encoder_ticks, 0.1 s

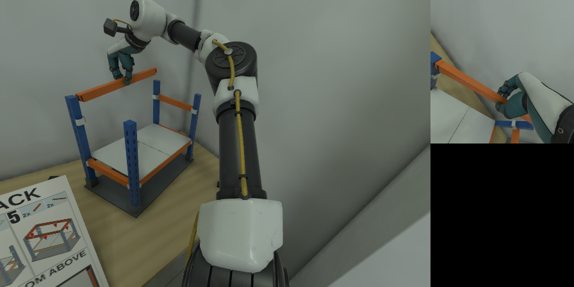R joints -7 125 48 -41 59 152, 529 -619 364, 1 -12 -99, 98 -18 3, 9, tips 15 35 124, 24 58 126, 5 59 125, -9 41 58, -20 38 54. Torso joints 185. Base. Head -76 29. Camera 114 -94 555, 10 -84 -53, -95 -24 20
1969,3468,2598,1580,2720,3782,9,15,35,124,24,58,126,5,59,125,-9,41,58,-20,38,54,185,0,0,2048,1178,2382

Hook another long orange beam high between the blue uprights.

1987,3443,2654,1532,2684,3816,0,17,54,117,22,49,122,6,51,121,-10,41,58,-20,38,54,185,0,0,2048,1179,2383
